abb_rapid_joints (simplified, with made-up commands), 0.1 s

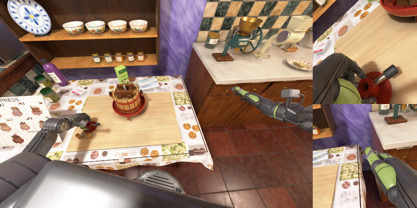R joints 67 83 -76 120 -99 30 -121, 459 -240 286, 7 67 -74, 99 -10 1, 28, tips 55 104 74, 26 141 100, 5 154 102, -18 145 97, -40 123 85. L joints -32 42 27 104 43 -50 10, 326 516 42, 1 -1 -100, -96 -30 -1, 21, tips 15 -21 124, 15 -71 125, 6 -44 74, -10 -40 66, -21 -39 59. Torso joints 446. Base. Camera 94 17 674, 61 14 -78, 22 -98 0
T_ROB_R: MoveAbsJ [67.2,82.8,-75.5,120.2,-99.2,30.4,-120.7], v10, fine, tool0;
T_ROB_R: g_MoveTo 28.4;
T_ROB_R: Set_thumb [55.1,104.1,74.3];
T_ROB_R: Set_index [26.4,141.1,100.1];
T_ROB_R: Set_middle [4.7,153.9,101.5];
T_ROB_R: Set_ring [-17.6,144.8,97.3];
T_ROB_R: Set_little [-39.7,122.9,85.0];
T_ROB_L: MoveAbsJ [-31.8,41.9,27.0,104.1,42.6,-49.8,10.1], v10, fine, tool0;
T_ROB_L: g_MoveTo 21.3;
T_ROB_L: Set_thumb [15.2,-21.2,124.2];
T_ROB_L: Set_index [15.4,-71.2,125.2];
T_ROB_L: Set_middle [6.4,-43.8,73.9];
T_ROB_L: Set_ring [-10.1,-40.0,66.0];
T_ROB_L: Set_little [-21.4,-38.9,59.4];
Set_torso [446.0];
Set_base [0.0,0.0,0.0];

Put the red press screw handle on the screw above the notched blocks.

T_ROB_R: Set_index [26.4,143.6,96.1];
T_ROB_R: Set_middle [4.8,153.8,101.5];
T_ROB_R: Set_ring [-17.9,143.9,97.9];
T_ROB_R: Set_little [-39.6,122.8,84.8];
T_ROB_L: g_MoveTo 3.5;
T_ROB_L: Set_thumb [15.2,-29.6,123.3];
T_ROB_L: Set_index [15.4,-63.1,124.4];
T_ROB_L: Set_middle [6.4,-43.8,72.9];
T_ROB_L: Set_ring [-10.2,-40.4,65.7];
T_ROB_L: Set_little [-21.1,-39.0,59.0];
Set_base [0.0,-0.2,0.0];
